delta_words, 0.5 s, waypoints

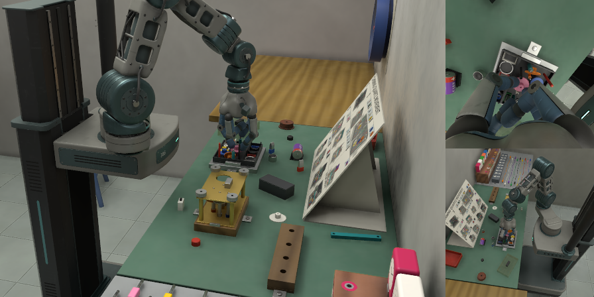R 54 563 1321, 2 100 0, -82 2 58, 14, tips 0 -14 156, -23 0 98, 0 19 157, -21 0 124. Base. Camera 617, 1 40 92, 100 -2 0

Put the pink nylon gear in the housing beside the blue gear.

R down 3 close 4t500502499i500500500m500498499r500500500 B500500500
